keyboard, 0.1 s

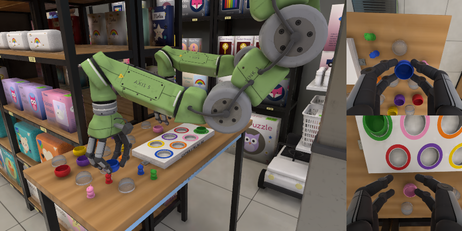R -26 338 923, 1 100 0, -61 0 -79, 46, tips 19 -31 147, 18 31 146, -18 31 147, -18 -31 147. L -176 332 558, -1 100 0, -61 -1 -79, 26, tips 19 21 146, 18 -21 146, -18 -22 146, -18 22 146. Base. Camera 403, -1 33 94, 100 2 0

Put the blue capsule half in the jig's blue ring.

R> a11 f2 w3 L> d7 w20 x15
